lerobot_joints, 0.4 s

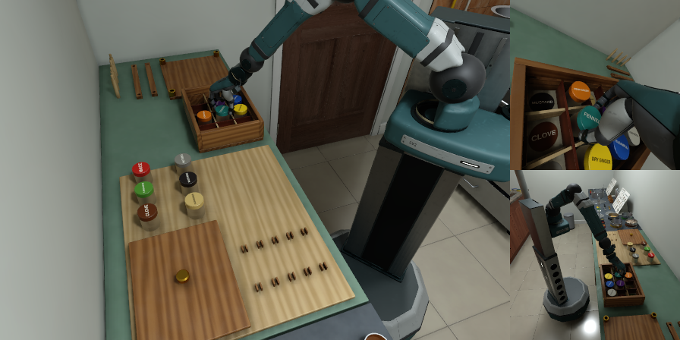R joints 84 54 88 2 0, 139 -655 83, 0 0 -100, 9 -100 0, 31, tips 15 15 125, 15 76 125, 6 45 67. Torso joints 750. Base. Camera 921 7 767, -60 -40 -70, -56 83 1
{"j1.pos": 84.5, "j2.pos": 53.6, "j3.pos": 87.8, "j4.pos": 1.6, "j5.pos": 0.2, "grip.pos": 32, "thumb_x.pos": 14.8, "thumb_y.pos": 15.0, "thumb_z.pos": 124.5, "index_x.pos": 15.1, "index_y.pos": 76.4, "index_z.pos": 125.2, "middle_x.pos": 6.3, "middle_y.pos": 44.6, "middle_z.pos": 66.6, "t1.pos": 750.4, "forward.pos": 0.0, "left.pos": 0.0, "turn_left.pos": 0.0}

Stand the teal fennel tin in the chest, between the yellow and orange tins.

{"j1.pos": 84.5, "j2.pos": 54.8, "j3.pos": 87.5, "j4.pos": 0.6, "j5.pos": 0.2, "grip.pos": 34, "thumb_x.pos": 14.8, "thumb_y.pos": 12.7, "thumb_z.pos": 124.6, "index_x.pos": 15.3, "index_y.pos": 78.7, "index_z.pos": 125.4, "middle_x.pos": 6.3, "middle_y.pos": 44.6, "middle_z.pos": 66.6, "t1.pos": 750.5, "forward.pos": 0.0, "left.pos": 0.0, "turn_left.pos": 0.0}
